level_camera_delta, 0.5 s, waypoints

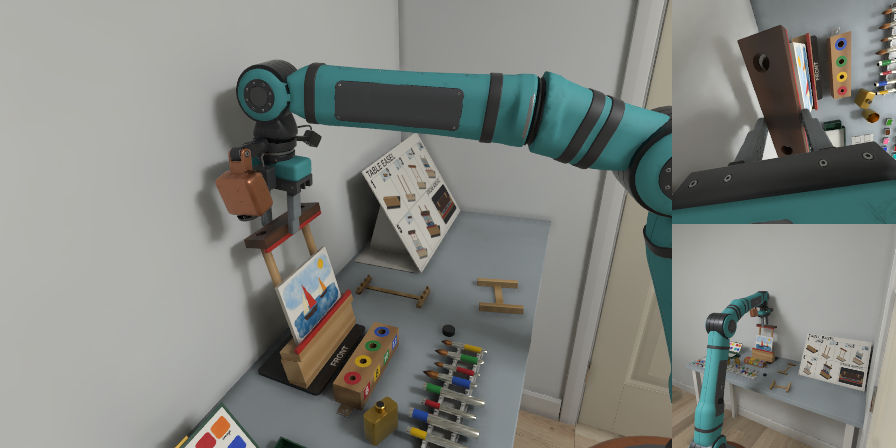R -124 299 679, -8 100 4, 87 10 -48, 47. Camera 588, -4 42 91, 100 8 0

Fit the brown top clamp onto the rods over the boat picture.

R511562493496500492490
